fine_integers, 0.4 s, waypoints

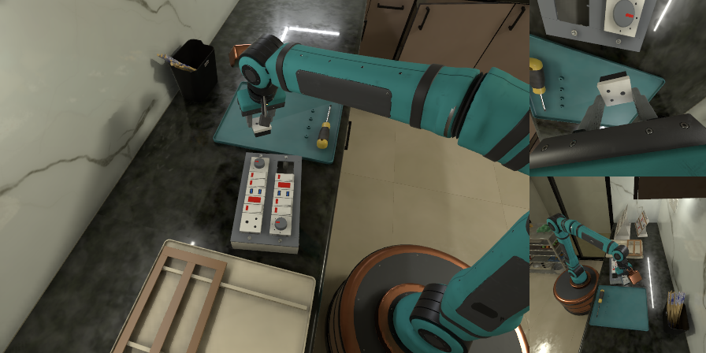R 577 -426 123, 10 -24 -96, 93 36 0, 49. Base. Camera 513 157 692, 6 -57 -82, -100 -6 -3
57748,-42558,12254,16436,24043,-2143,4890,0,0,0

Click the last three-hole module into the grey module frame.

50878,-33126,11683,21170,20484,-2875,3893,-9,-10,0
